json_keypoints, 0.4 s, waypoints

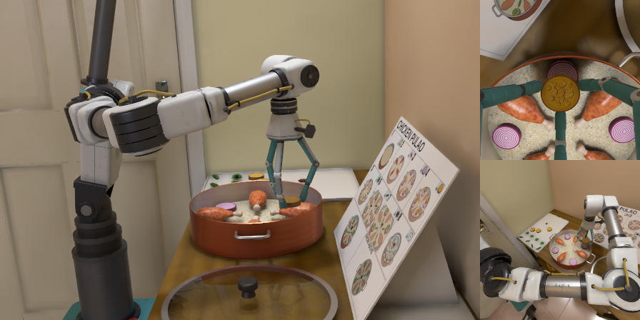R 571 -310 112, 0 0 -100, -98 -19 0, 46, tips 0 -32 200, 29 16 200, -20 12 199. Base. Camera 563 -1601 549, -7 96 -25, 100 6 -7
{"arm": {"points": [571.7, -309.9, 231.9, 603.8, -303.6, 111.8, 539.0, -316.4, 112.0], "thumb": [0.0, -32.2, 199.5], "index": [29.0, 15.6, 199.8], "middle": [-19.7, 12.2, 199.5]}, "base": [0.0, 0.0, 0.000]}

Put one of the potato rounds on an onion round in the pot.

{"arm": {"points": [572.3, -316.1, 226.4, 597.2, -311.7, 106.3, 546.9, -321.6, 106.5], "thumb": [0.0, -26.8, 198.8], "index": [21.0, 11.6, 197.8], "middle": [-13.3, 8.8, 197.6]}, "base": [0.0, -0.1, 0.000]}
